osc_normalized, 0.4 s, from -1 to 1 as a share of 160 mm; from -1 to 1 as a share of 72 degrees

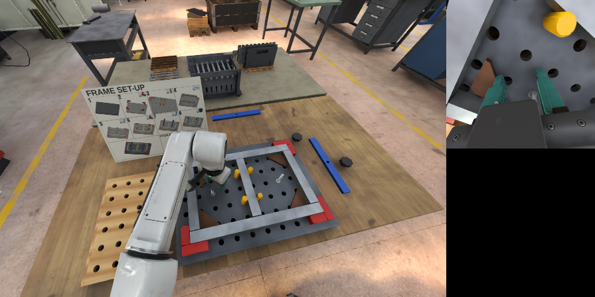R 723 164 24, 0 0 -100, -71 -70 0, 47. Base. Head -12 55. Camera 513 180 543, 56 -12 -82, -21 -98 0

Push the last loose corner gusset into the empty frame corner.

[0.075, 0.072, -0.002, 0.000, 0.000, 0.000, -0.01, 0.000, 0.000, 0.000, 0.000, 0.000]
